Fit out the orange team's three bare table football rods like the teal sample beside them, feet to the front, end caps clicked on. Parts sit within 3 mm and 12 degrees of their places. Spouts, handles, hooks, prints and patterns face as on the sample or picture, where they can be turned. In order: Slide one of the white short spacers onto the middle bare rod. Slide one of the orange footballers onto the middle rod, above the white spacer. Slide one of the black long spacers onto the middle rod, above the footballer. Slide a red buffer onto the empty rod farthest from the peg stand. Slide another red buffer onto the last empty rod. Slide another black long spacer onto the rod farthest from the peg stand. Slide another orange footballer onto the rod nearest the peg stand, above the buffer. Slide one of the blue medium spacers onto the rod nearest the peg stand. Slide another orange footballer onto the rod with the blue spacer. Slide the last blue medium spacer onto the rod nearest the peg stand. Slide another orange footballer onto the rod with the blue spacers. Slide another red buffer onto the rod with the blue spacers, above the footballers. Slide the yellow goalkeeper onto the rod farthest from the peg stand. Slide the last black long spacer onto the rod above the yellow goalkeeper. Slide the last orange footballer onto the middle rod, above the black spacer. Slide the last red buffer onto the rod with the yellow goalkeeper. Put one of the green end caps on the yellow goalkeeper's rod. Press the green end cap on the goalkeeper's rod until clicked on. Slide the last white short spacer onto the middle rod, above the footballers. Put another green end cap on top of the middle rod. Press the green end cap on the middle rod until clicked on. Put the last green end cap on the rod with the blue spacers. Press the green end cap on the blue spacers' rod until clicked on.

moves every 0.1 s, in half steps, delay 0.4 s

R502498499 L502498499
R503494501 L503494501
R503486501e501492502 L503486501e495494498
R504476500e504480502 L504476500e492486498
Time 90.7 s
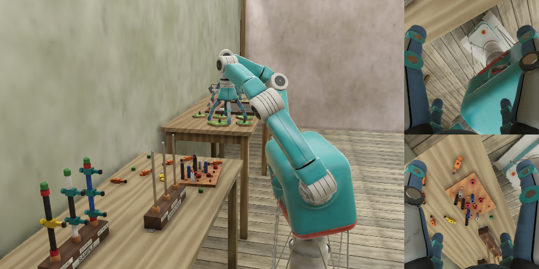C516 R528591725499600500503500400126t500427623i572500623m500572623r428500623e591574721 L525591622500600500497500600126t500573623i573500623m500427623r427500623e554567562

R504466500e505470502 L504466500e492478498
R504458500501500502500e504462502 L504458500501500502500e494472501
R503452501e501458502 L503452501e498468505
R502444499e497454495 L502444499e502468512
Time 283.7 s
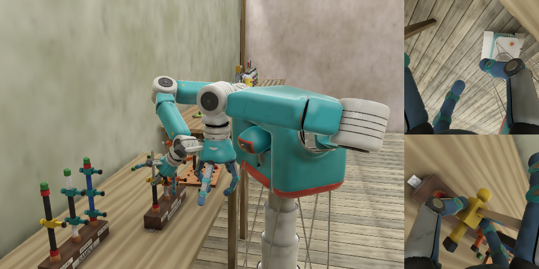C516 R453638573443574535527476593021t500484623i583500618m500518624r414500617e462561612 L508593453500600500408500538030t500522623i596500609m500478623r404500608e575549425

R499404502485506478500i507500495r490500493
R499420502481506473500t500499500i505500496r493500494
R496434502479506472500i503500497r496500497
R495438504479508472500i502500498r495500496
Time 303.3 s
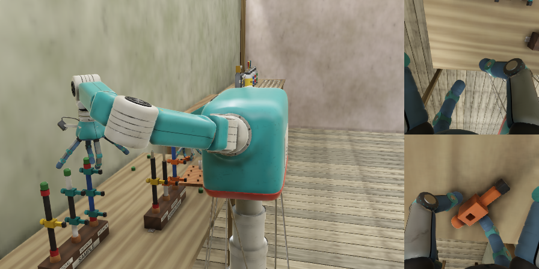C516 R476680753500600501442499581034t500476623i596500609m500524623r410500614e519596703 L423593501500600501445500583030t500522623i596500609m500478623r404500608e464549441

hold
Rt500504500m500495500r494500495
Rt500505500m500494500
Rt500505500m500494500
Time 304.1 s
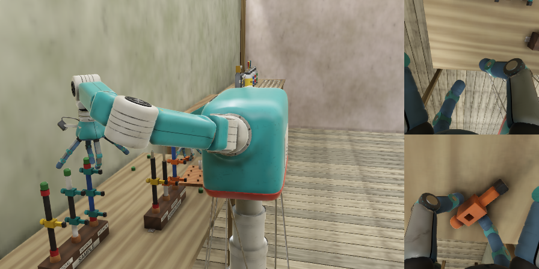C516 R476680753500600501442499581026t500480623i596500609m500520624r405500610e519596703 L423593501500600501445500583030t500522623i596500609m500478623r404500608e464549441

Rt500504498i499500501m500493497
Rt500507496i497500503m500488493r502500502
Rt500509494i495500504m500485491r506500505
R500492498i495500505r507500506
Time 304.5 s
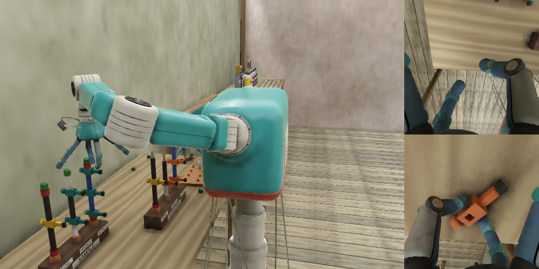C516 R476680753500600501442499581018t500484624i596500609m500515625r404500609e519596703 L423593501500600501445500583030t500522623i596500609m500478623r404500608e464549441

R500470498500498500500i495500504m500487493r506500505
R498444494500496500500i495500504r505500504
R497422476500484500500i494500504m500488494r505500503
R495412454500472500500e550414527
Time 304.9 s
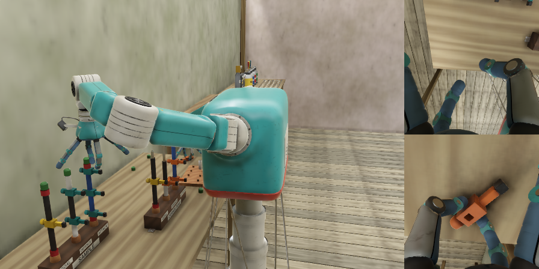C516 R476680753500600501442499581015t500484623i592500612m500513623r408500613e519596703 L423593501500600501445500583030t500522623i596500609m500478623r404500608e464549441

R493416444500466500500e547420517
R492432438498464500500i496500502r505500503e535440510
R492440438498462500500
R492438438498460500500i495500503r506500503
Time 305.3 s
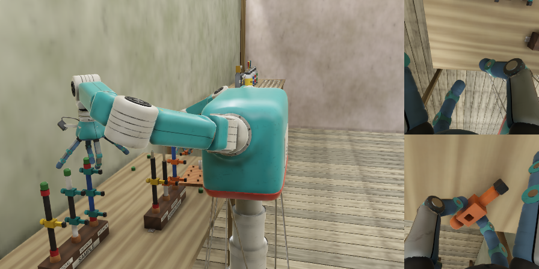C516 R474665748500600501433499574016t500484623i585500617m500514623r415500617e527581708 L423593501500600500445500583030t500522623i596500609m500478623r404500608e464549441

R492438438500460500500i495500502
R490440438500462500500
R490440438498462500500t500509496i497500501r503500501
R490440440498462500500i498500501
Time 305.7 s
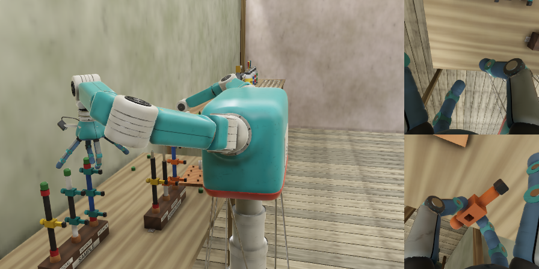C516 R473652735500600501415499553016t500485623i581500619m500514623r420500620e535570710 L423593501500600500445500583030t500522623i596500609m500478623r404500608e464549441

R492440440500462500500
R492440438500462500500
R492440440500462500500
R492440440500462500500
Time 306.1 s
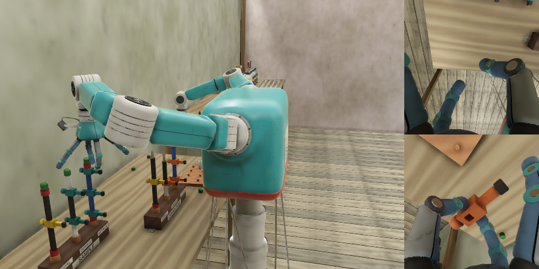C516 R470639722499600500404499527016t500484623i577500621m500514623r424500621e538564710 L423593501500600500445500583030t500522623i596500609m500478623r404500608e464549441

R492440440500462498500
R492440438498462498500
R490440438498462500500
R492440440500462500500
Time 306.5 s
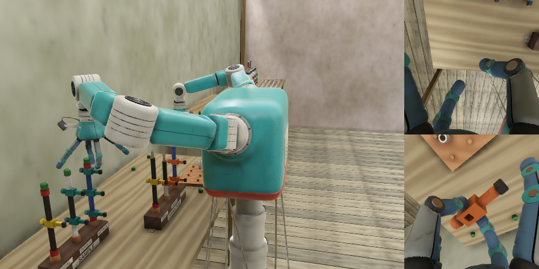C516 R468627709499600501400499498016t500484623i576500622m500514623r424500621e540559709 L423593501500600500445500583030t500522623i596500609m500478623r404500608e464549441

R492438438500462500500e482480493
R492440438500462500500
R490440438500462500500
R493442442500462500500
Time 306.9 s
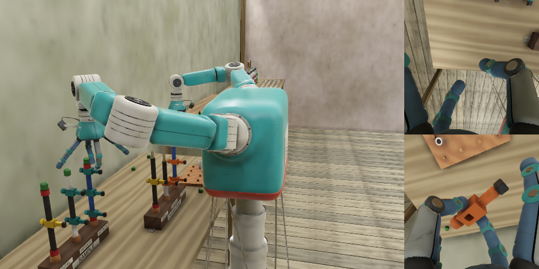C516 R466615696500600500404500470016t500484623i576500622m500514623r424500621e538556708 L423593501500600500445500583030t500522623i596500609m500478623r404500608e464549441

R493450450498468500500
R496460460498476500500
R499476478500486500500
hold
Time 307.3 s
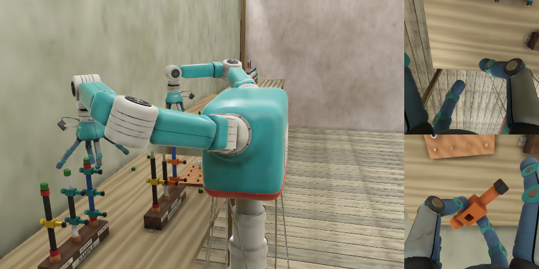C516 R464602683499600500417500445016t500484623i576500622m500514623r424500621e532553707 L423593501500600500445500583030t500522623i596500609m500478623r404500608e464549441

hold
hold
hold
hold
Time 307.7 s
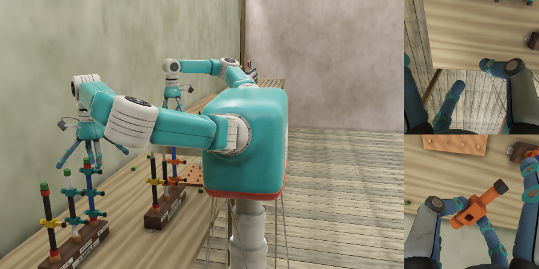C516 R463597677499600500424500435016t500484623i576500622m500514623r424500621e530552706 L423593501500600501445500583030t500522623i596500609m500478623r404500608e464549441

R502500500
hold
hold
hold
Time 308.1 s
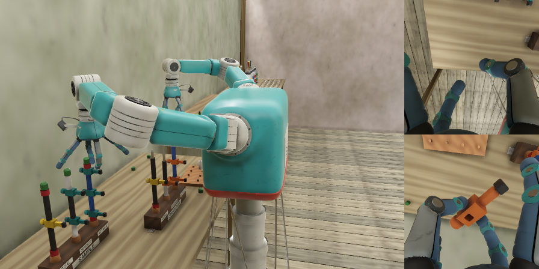C516 R463597678499600500424499435016t500484623i576500622m500514623r424500621e530552706 L423593501500600501445500583030t500522623i596500609m500478623r404500608e464549441

B498500501
B490500503
R504496498 B479500507
B469500509
